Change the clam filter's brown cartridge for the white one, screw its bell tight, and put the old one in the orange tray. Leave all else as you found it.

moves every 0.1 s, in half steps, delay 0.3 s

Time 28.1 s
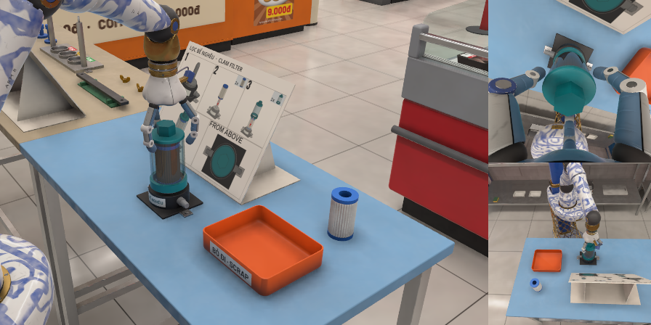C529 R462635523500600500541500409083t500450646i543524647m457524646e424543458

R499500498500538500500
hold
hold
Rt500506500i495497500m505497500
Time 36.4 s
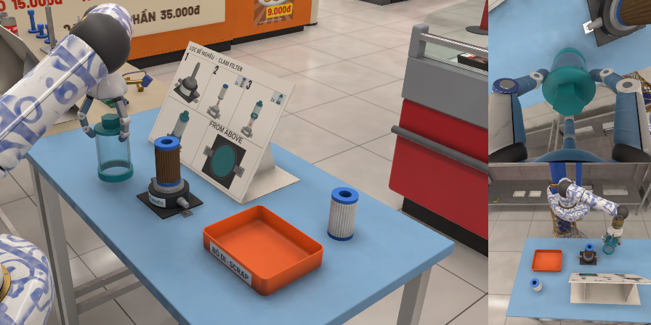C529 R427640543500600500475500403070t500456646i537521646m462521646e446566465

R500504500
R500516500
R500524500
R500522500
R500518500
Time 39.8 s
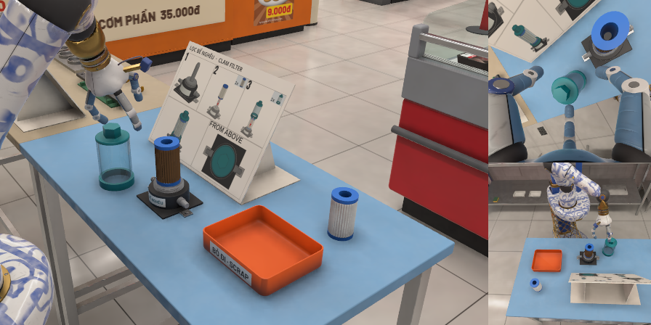C529 R438626533524590536461543418089t500447646i545526646m454526646e440542436

R535498464527520483500
R535500464527520486500
R534500466527520486500
R533500470524518485500
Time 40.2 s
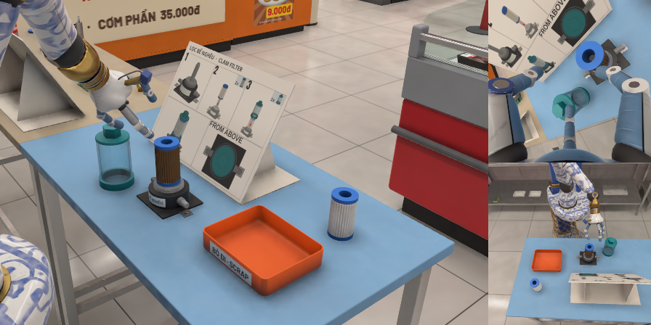C529 R447625526541577549457564436090t500447646i546527646m454526646e426532427

R519498485515510490500
R505498496
hold
hold
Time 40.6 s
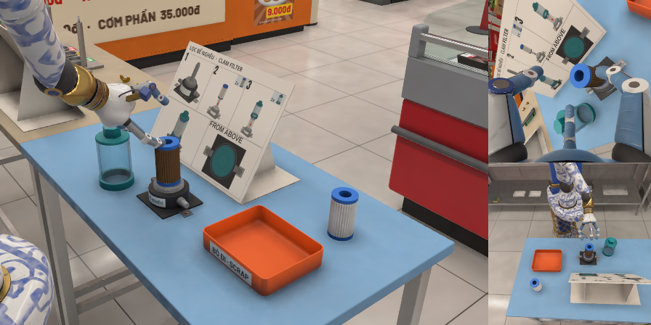C529 R456625518557560556457580458090t500447646i546527646m454526646e420529425

R512520508t500503500i498498500m503498500
R521540516t500506500i496497500m504497500
R524546519m504497500e580544528
R520540518t500501500i499500500m501500500
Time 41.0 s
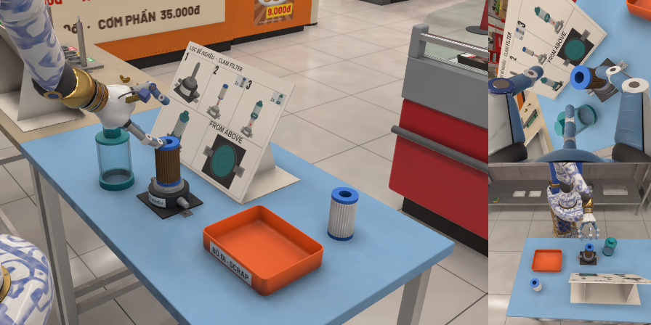C529 R456625518558559556458581459090t500447646i546527646m454526646e421530425

R517536514t500505500i493496500m507496500
R516532513t500502500i498499500m502499500
R510526510t500505500i494496500m506496500
R509520508t500499500i501500500m499501500
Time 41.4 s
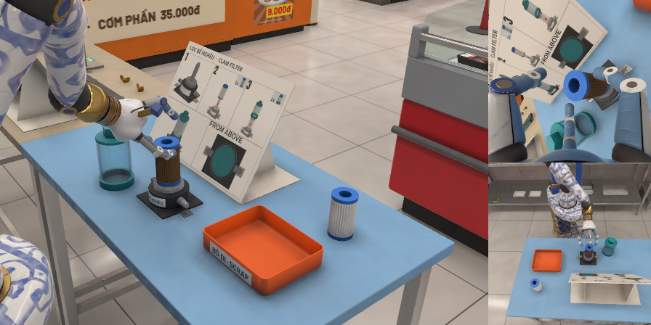C529 R461634522558559556458581459081t500452646i542524646m458524646e436538431

Rm499501500
R501502502
Ri501501500
R500500500t500506500i495497500m505497500
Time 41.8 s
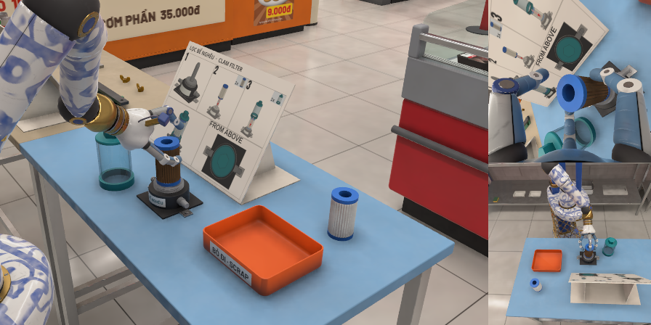C529 R463640524558559556458581459073t500455646i538522647m462522647e443544435

Rt500511500i489494500m510494500
Rt500512500m510494500
Rt500501500i498499500m502498500
Rt500503499i493496498m508496498
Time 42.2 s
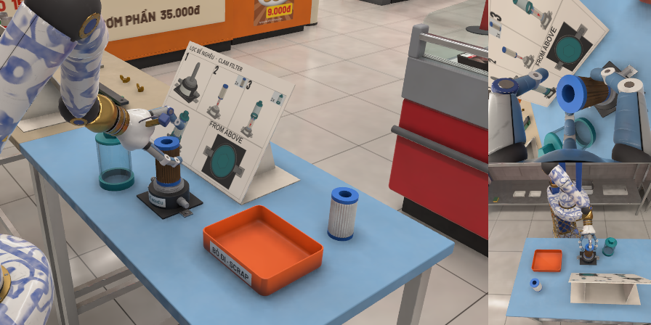C529 R463640524558559556458581459074t500455646i539522647m461523647e443544435

Rt500508497i485492494m517491494
Rt500514496i479489492m523488492
Rm522490492
hold
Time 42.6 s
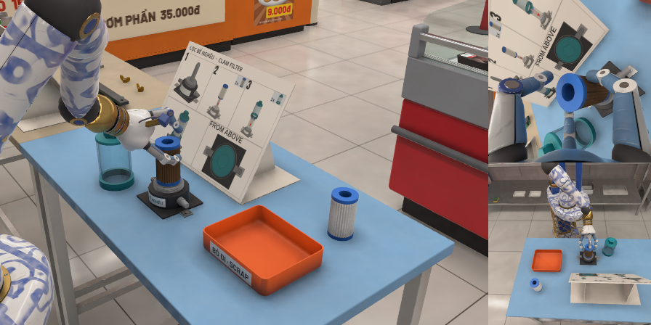C529 R463640524558559556458581459059t500464646i533518646m466518647e443544435

Rt500502499
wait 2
R500476500
R500452500
R502436499
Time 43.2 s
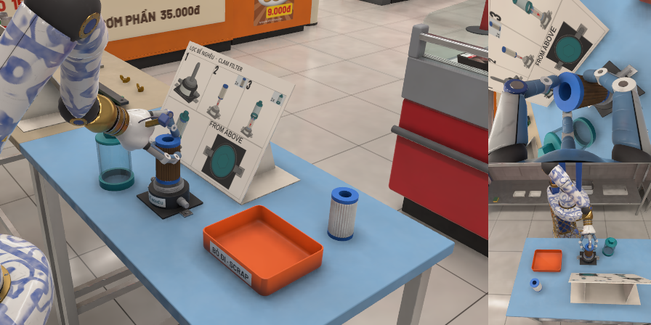C529 R463640524558559556458581459048t500474643i532514645m467513646e443544435

R500428500e438456466
R500428500i480495494
R502434499
R503444497500502500500
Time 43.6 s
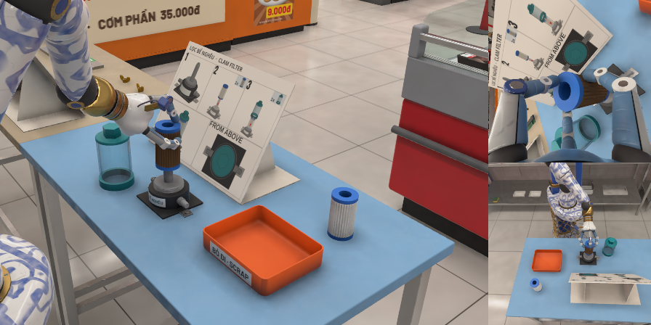C529 R463629524558559556458581459048t500474643i532513645m467513645e436538431

R509454492
R517466483500506500500
R525478474500508500500
R531492469499510498500
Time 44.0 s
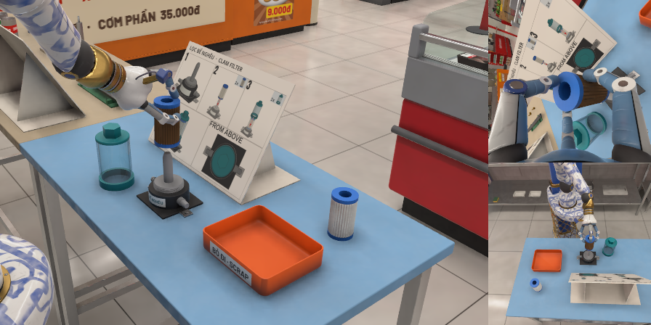C529 R464616524558559556457581459048t500474643i532513645m467513645e421530425

R538502464499512498500m521495494
R545508457499514498500
R550512451499516498500m521495493
R557512443499518498500e514502489
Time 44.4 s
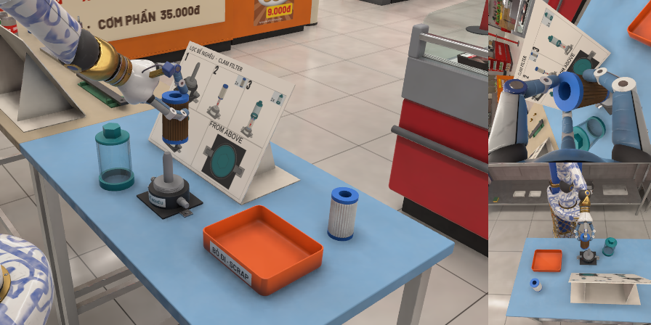C529 R469612519561559552456581461048t500474643i532513645m467513645e412527423

R561512439499520498500
R569514433499522498500
R570514431499524498500i479496493
R572516427499524498500
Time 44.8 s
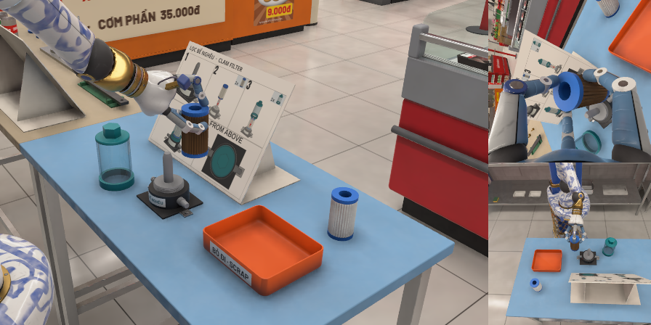C529 R482615506568559543451581467048t500474643i532513645m467513646e413527421

R572516427499524496500
R570516431499524496500e543514480
R567518434497522497500i479496494e546518480
R558528442499518498500e550520482
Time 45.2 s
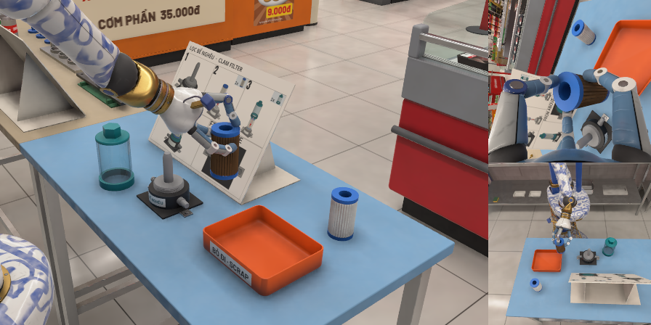C529 R498618490575558530447581475048t500474643i532513645m467513646e418528419

R547538453499516498500
R533548468499512498500
R520554481499506498500
R510550490500504500500
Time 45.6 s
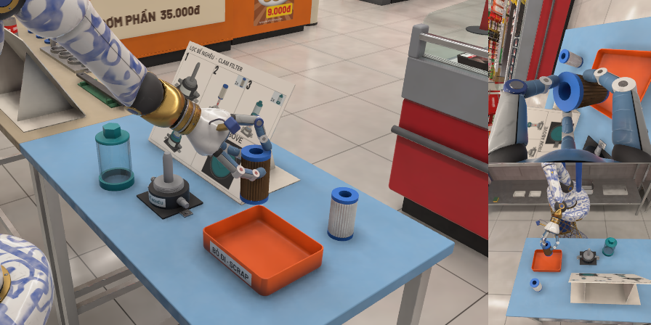C529 R512624477580557518445582483048t500474643i532513645m467513646e429532414

R502542496
R499526498
hold
Rm521496493
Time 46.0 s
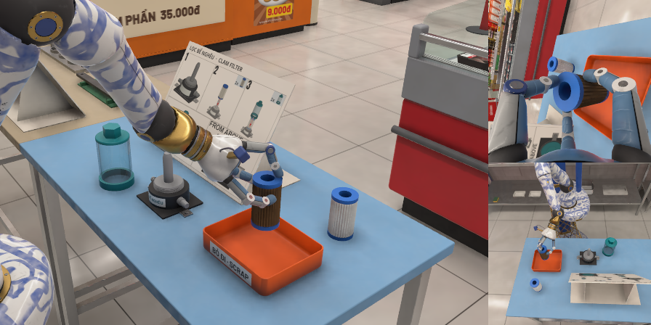C529 R516635473581557514445582485048t500474643i532513645m467513646e441539413

hold
R500502500
R500524500
R500546500e541536497
R500552500e547540497
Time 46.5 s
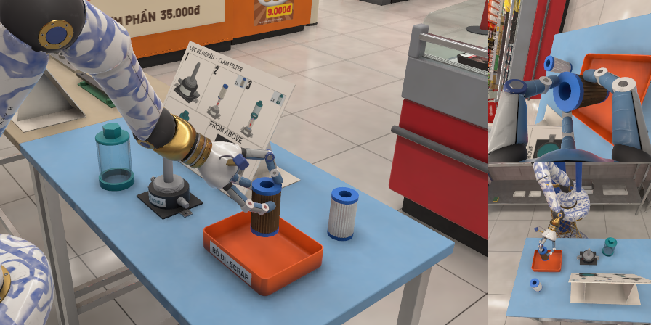C529 R516637472581557514445582485048t500474643i532513645m467513646e444541413

R499546498e540536501
R500538500
R500532500
R499524498
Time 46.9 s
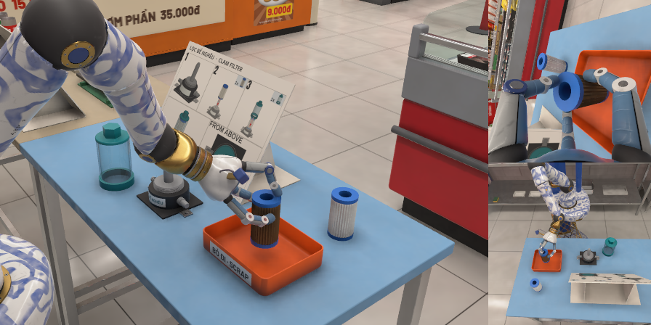C529 R516645472581557514445582485048t500474643i532513645m467513646e451547413

R497518500i485495496m515495496
R498510501t500501500i494499499m506499499
Rt500499500i500501500m499500500
Rt500499500i501501500m499501500
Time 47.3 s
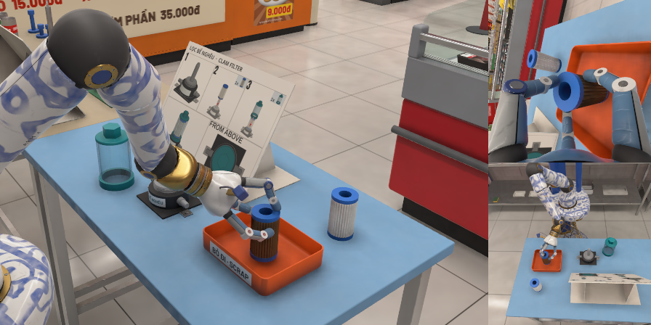C529 R516652472581557514445582485048t500474643i532513645m467513646e456553414

Rt500498500i501501500m499502500
Rt500497500i502501500m499502500
Rt500492501i504504500m496504500
Rt500484503i509509501m492509501
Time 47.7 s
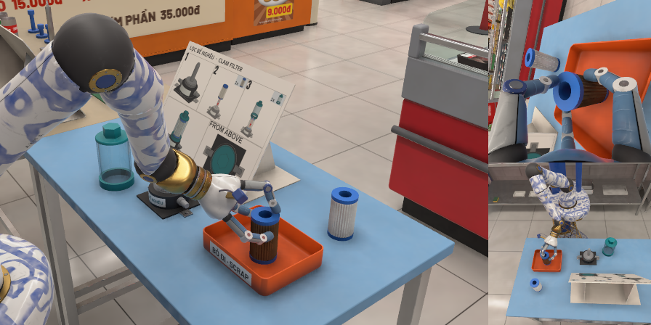C529 R516654473581557514445582485050t500473643i533514645m465513646e457554414

Rt500484503i507508501
Rt500488502i504506501m496506501
Rm499503500
Rt500497500
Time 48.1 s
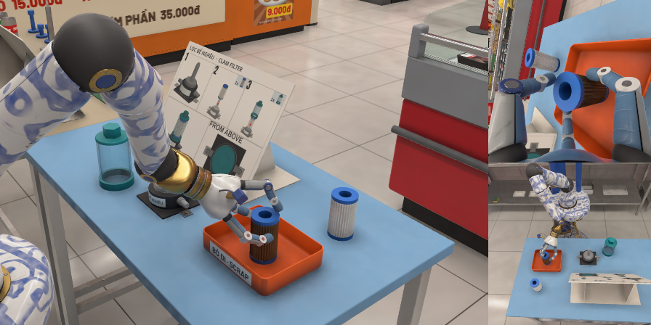C529 R516654473581557514445582485063t500464644i538518646m462517646e457554414

hold
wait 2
R494472499t500495501i504503500m496503500
R489442496
R483422496t500496500e433438491
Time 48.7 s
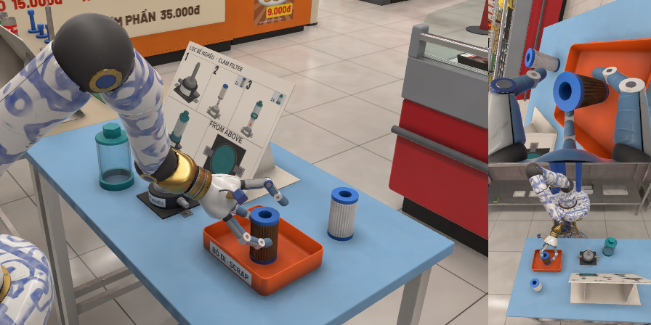C529 R516654473581557514445582485080t500452646i542524647m458524647e457554414

R483412498e420434494
R488410502e415438500
R497414505e420450504
R522432518502502499500e457476507
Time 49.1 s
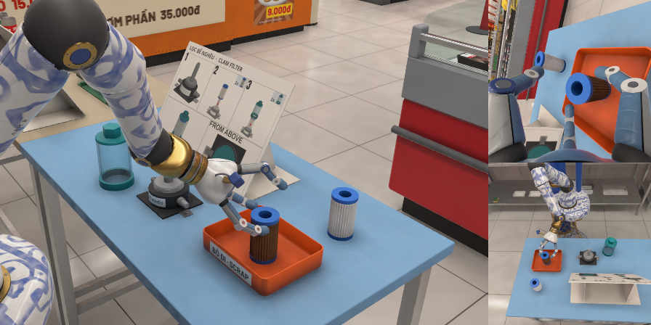C529 R514643472581557514445582485088t500447647i545526647m455526647e448545413

R548454530505502496500
R570480538506504495500
R578504542506504495500
R577526540505504496500
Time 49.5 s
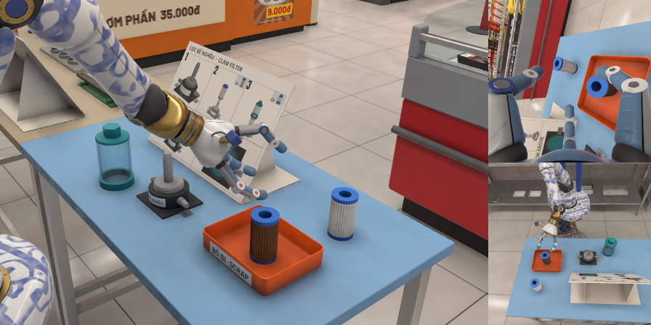C529 R513626473581557514445582485089t500447646i545526647m454526647e433534414

R570538538
R561544533e566560518
R553544529
R546542524
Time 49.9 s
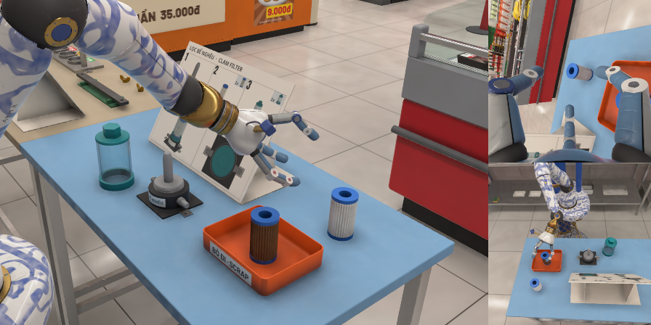C529 R530625482583554513447584491090t500447646i545526647m454526647e446543417

R539538522
R534534519
R528528515
R518516509
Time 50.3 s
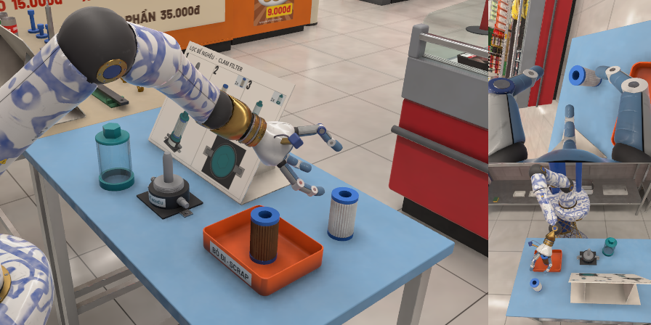C529 R543634489583554513447584491090t500447646i545526647m454526647e458555422

hold
R499500498502500499500
hold
hold
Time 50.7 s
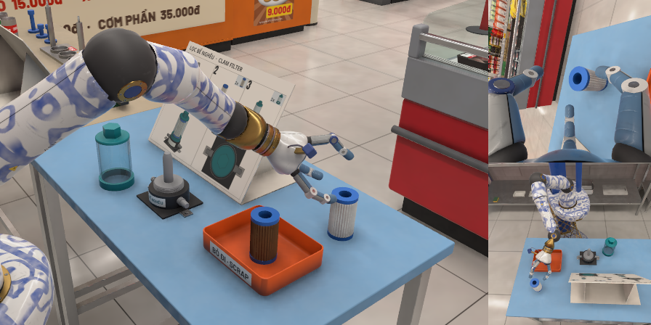C529 R548639493583554513447584491090t500447646i545526647m454526647e462561425

R498500501
hold
hold
R498500501
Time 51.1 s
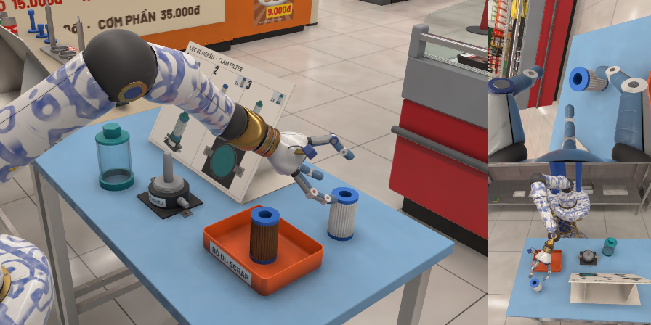C529 R549639492584553514448585492090t500447646i545526647m454526647e462561425

hold
hold
R500500500
hold
R507510502t500505500i496497500m504498500
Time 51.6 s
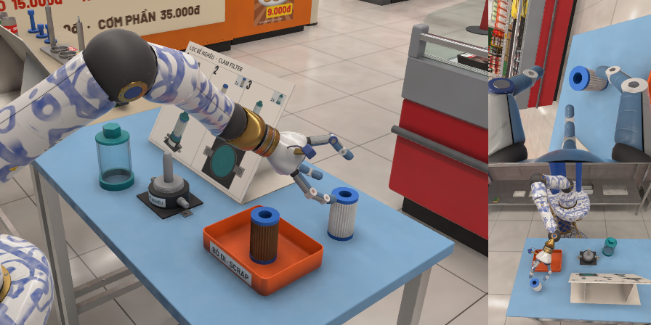C529 R548639493584553514448585492090t500447646i545526647m454526647e462561425

R519530505
R526540507t500505500i496497500m504498500e525540508
R526540507t500501500i499499500m501499500e524542507
R525536505t500506500i492496499m508496499
R521530506t500502500i498499500m502499500
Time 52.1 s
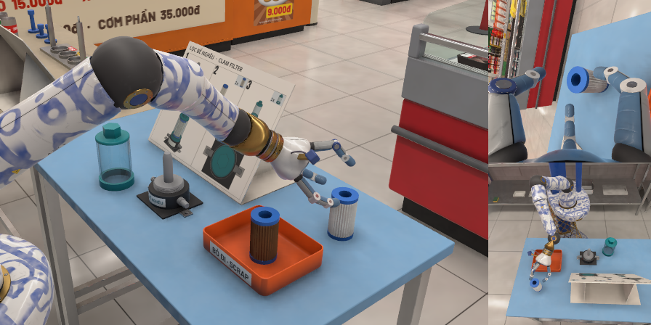C529 R550643493584553513447585492084t500450646i543525647m456525647e464564426

R517524504t500505499i494497499m506496499
R513520503t500499500i502501500m499501500
R508516501
R506506501
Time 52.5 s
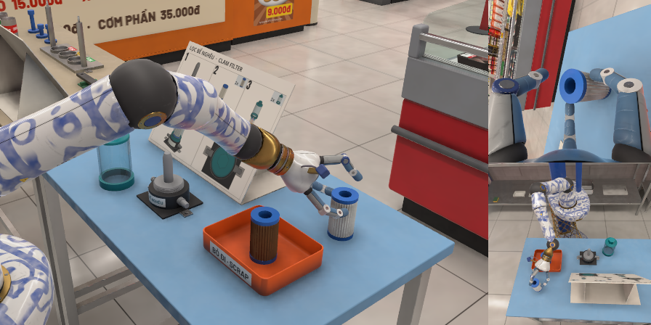C529 R556651495583553513447585492073t500455646i538522646m461523646e468572428

hold
hold
Rt500506500i495497500m505497500
Rt500511500i490495500m509494500
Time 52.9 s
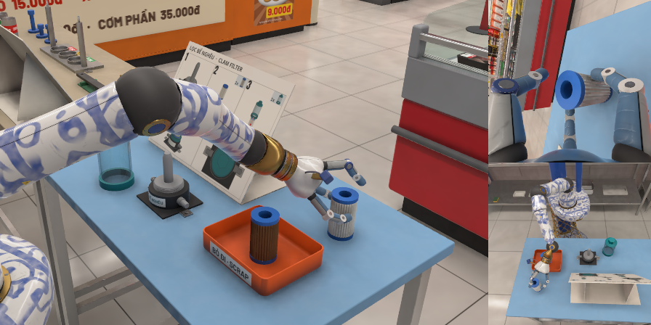C529 R558654495584553514447585492075t500454646i539522646m461523646e470575430

Rt500512500i490494500m510494500
Rt500502500i496498500m503498500
Rt500504498i491495497m509495497
Rt500510496i483491494m517491494
Rt500515495i478489492m522488492
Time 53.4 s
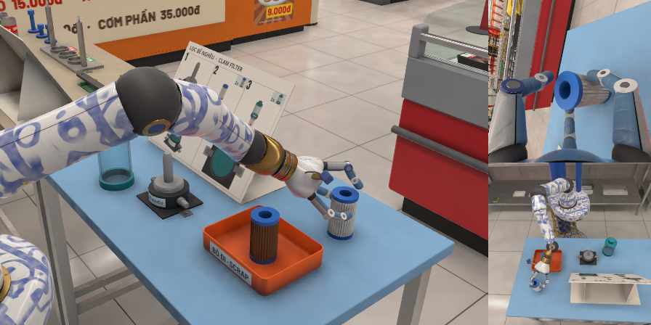C529 R558654495584553514447585492058t500465647i534518647m466519647e470575430

Rt500511497
Rt500506498
Rm521493493
hold
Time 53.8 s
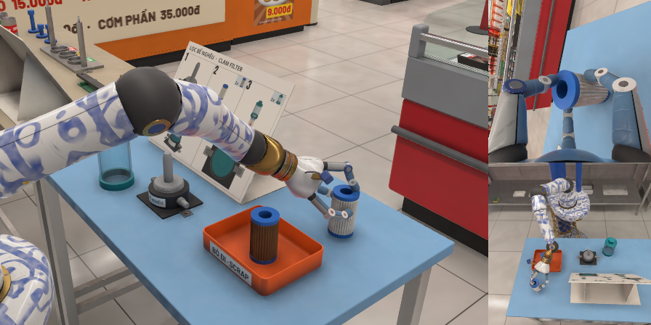C529 R558654495584553514448585492049t500472643i532514645m468514645e470575430

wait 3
R502498499i478493493m522494493
hold
hold
Ri478494493
hold
R499494498
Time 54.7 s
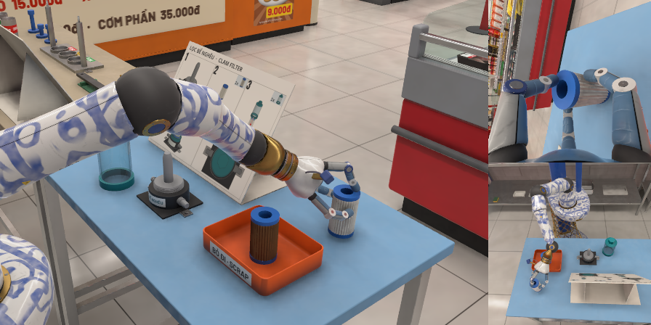C529 R558654495584553514448585492049t500473644i532514645m468514645e470575430

R499468498
R500436500m522494493e484464490
R500410500e477452488
R498398501e471444490
R490394503500498500500t500505499e465442490
R479396507500496500500e461442488
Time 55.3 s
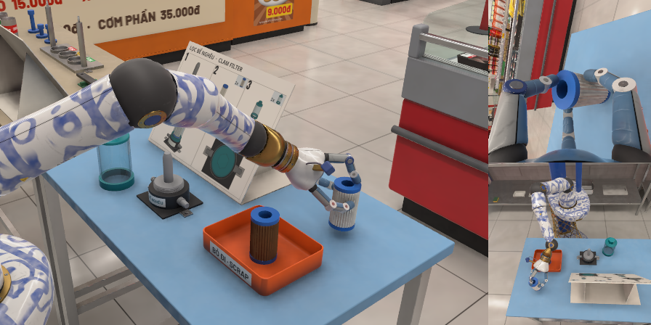C529 R558647495584553514448585492049t500473644i532514645m468515645e468571428

R453414513500492500500m523495493e457442486
R427434521500488500500t500505498i477495493e452440485
R409462525499486498500e451446488
R402486529499484498500e455456490
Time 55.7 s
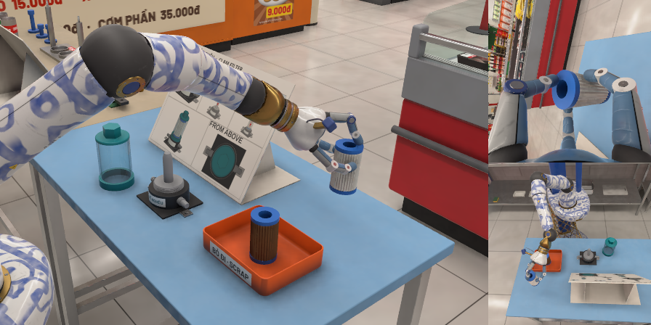C529 R557627496584553515448585491049t500473644i532514645m468515645e460559426

R396498531500482500500e458462493
R395502530498482501500e459464495
R395502530498482501500e459468498
R396502531501482502500e459472500
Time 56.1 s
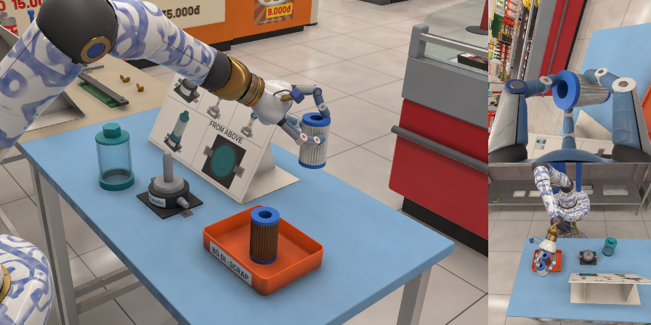C529 R537615501582552524450586485049t500473644i532515646m468515645e450547423

R396502531501484502500e460474502
R396500531500482500500i476495492e460476505
R396500531500482500500e461478506
R396502531498482501500e462480508
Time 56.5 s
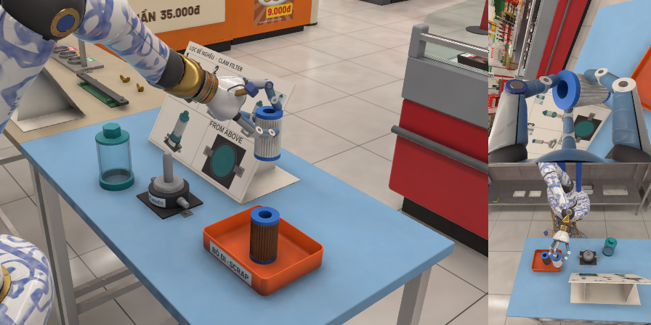C529 R514615508578552535453586479049t500473644i532515646m468515645e440539422

R403502531498484501500e465484508
R409500528500484500500e468486508
R417500525500486500500i476495492e472486507
R425500523501486502500t500504499e478490508
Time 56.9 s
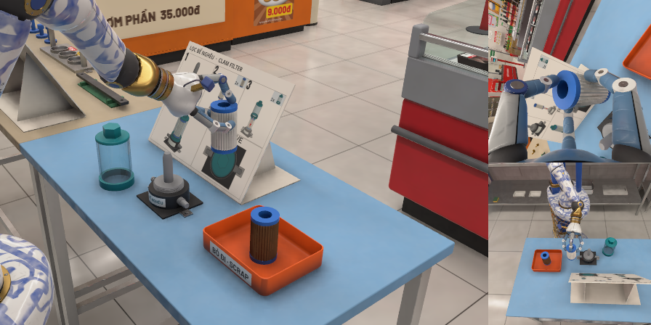C529 R494615514574551543456586473049t500473644i532515646m468515646e432534423

R436502519500488500500m524495492e482494507
R447506515498490501500
R459514513
R474518509500496500500t500503499i477496493m523495493
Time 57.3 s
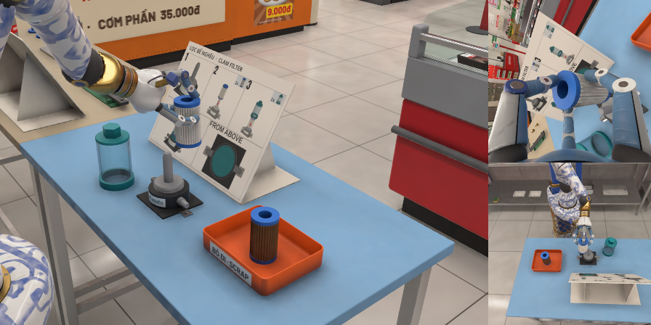C529 R474615520569551551460586468049t500473644i532515646m468515646e426531425

R488514505
R496504501m522496493
Rm523496493
Rt500502499
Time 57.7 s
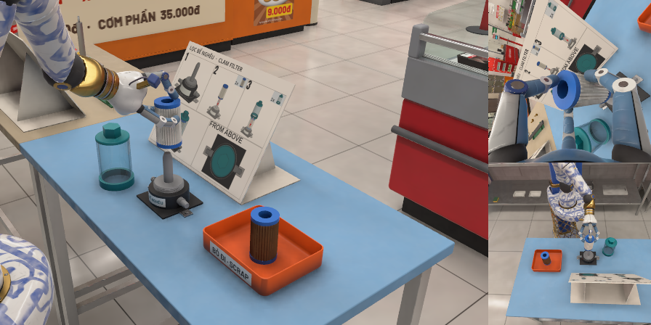C529 R463617523566551555462586466049t500473644i532515646m468516646e426532427

R502502499
R502510499
R500518500t500503499i476496492m523495492
R500528500m524495492
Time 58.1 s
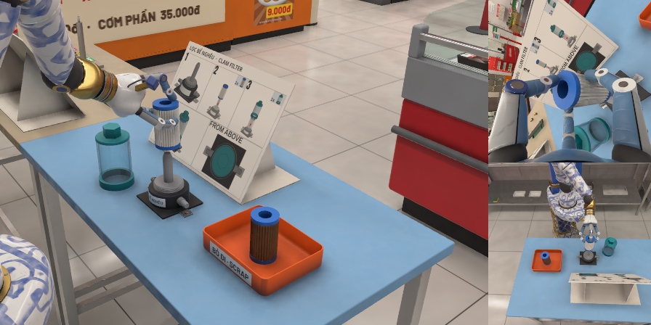C529 R462618523566551556462586465049t500473644i532515646m468516646e426532428

R500534500i475495492
R500538500
R500540500
R499540498m524496493
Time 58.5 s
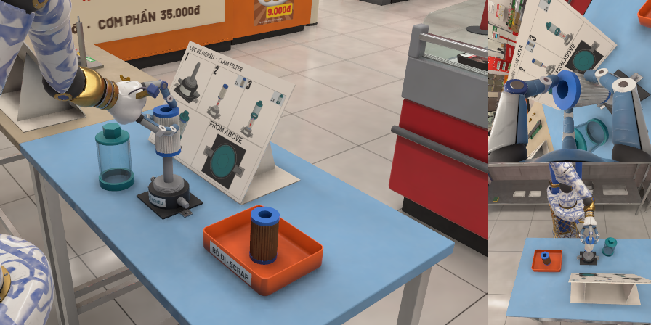C529 R463623523565551555462586465049t500473644i532515646m468516646e430534430

R499540498e539532519
R502536499e535530518
R502532499
R499528498t500502499m524497492
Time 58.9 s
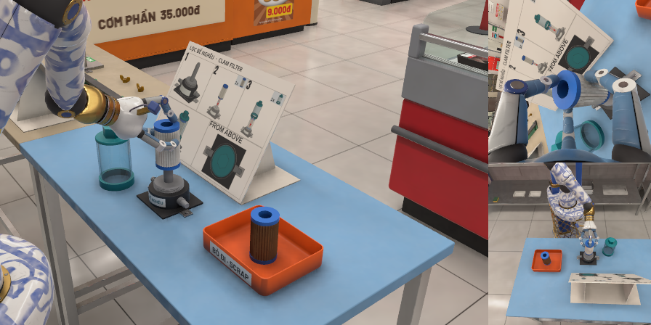C529 R462631523565551556462586466049t500473644i532516646m468515646e438540435

R499524498
R502522499i477494492m524498493
R502520499t500501500i483494494m517494495
R502512499i494498499m507499499
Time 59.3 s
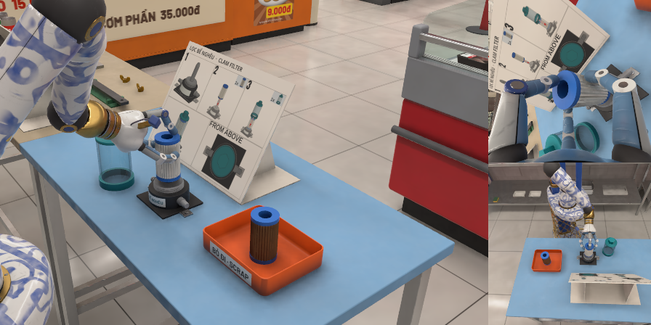C529 R462639523565551556462586466049t500473644i531516646m467515646e444546439

Rt500499500i500501500m500501500
Ri501503500m499502500
Rt500499500i501503500m499503500
Rt500499500i502503500m499503500
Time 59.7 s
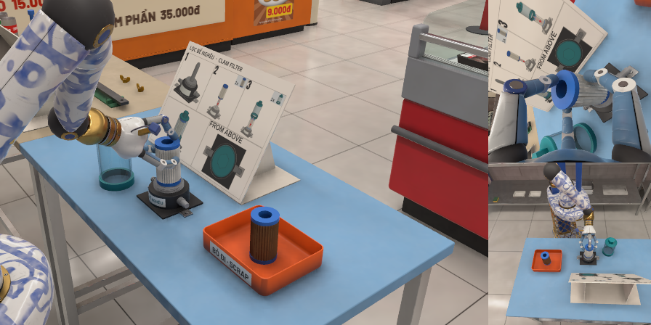C529 R462642523565551556462586466051t500471644i532514646m466514646e447549441

Rt500493501i505504501m496505501
R502500499500500500500t500482502i509507501m491510501
Rt500479502m491510501
Rt500487501m496505500
Rt500497501i502502500m500501500
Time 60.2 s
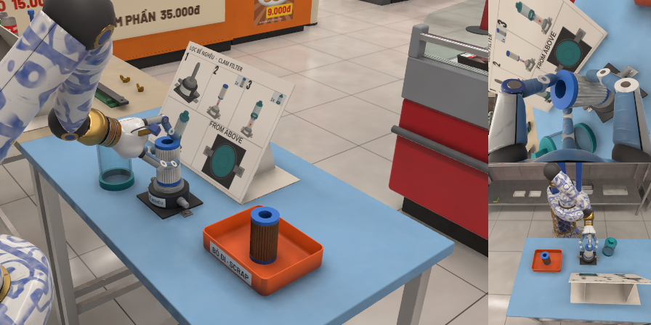C529 R462642523565551556462586466058t500469644i535518646m463517646e447549441

R501500502
hold
hold
Rm501500500
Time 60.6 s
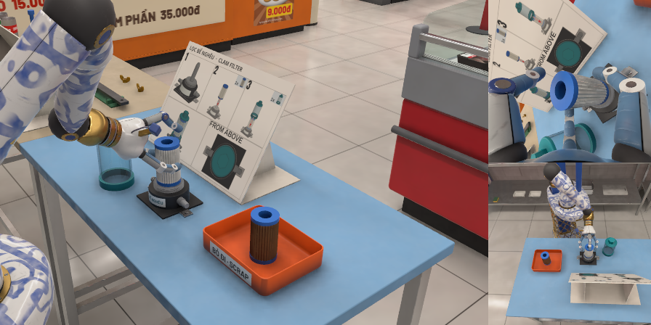C529 R462642523565551556462586466083t500450646i542524647m456525647e447549441

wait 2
R497472497494496508500t500494500i505503500m496503500
R495444494489492515500t500491500i507504500m493504500e445436439
R491436492487490516500e431434438
R492444494484490516500e425442450
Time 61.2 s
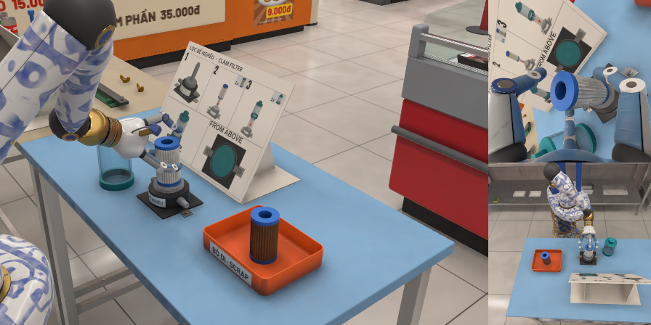C529 R463642523565552556462585465081t500452647i542524647m458525647e447549441

R487452500483490517500e425452466
R481460508481488518500i501501500e434466482
R474470516480486517500e461484493
R469482523479484515500
